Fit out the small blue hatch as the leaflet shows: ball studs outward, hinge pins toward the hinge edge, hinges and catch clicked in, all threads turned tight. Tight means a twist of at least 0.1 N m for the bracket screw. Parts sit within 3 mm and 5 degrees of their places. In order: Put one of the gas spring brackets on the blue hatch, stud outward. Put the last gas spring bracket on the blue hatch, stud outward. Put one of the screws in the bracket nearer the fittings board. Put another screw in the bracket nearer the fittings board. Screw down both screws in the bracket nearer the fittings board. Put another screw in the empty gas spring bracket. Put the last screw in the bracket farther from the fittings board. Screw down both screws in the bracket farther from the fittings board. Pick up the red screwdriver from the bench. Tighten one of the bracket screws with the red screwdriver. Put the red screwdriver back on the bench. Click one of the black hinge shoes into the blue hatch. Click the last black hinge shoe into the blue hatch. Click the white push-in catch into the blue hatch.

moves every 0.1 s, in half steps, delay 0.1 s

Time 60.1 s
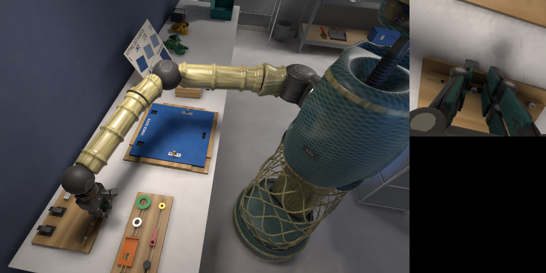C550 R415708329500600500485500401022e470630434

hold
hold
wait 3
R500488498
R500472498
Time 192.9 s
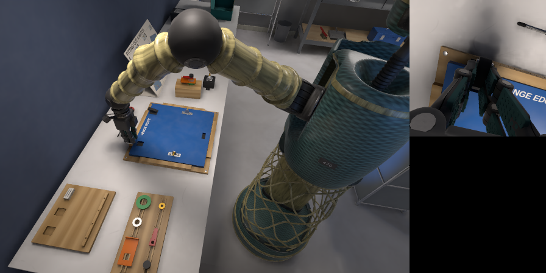C550 R426699411500600499516501599015e498557364

R520504500507500493500
R532508501511500487500
R540510502514500483500e508536442
R536510503511502487500
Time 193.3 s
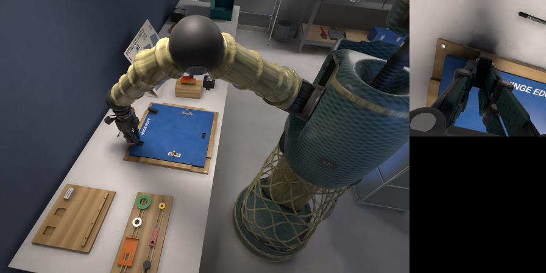C550 R429700411506600504516495599015e499560359

R526506503507502491500
R514502501505500494500
hold
hold
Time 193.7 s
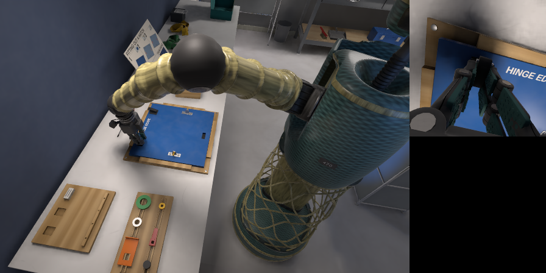C550 R435701412513599510516488598015e500565351

hold
hold
hold
R502502500
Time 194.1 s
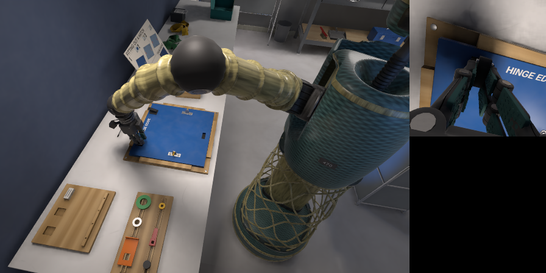C550 R435701412513599510516488598015e500565351

R502506500
R500508500
R500508500
R498504498
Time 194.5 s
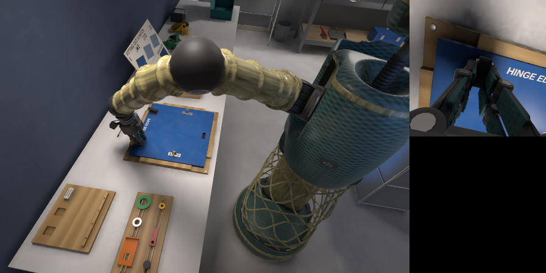C550 R435703412513599510516488598015e499566351

R498500496
R496498496
R496500498498500502500
R500502500493500507500
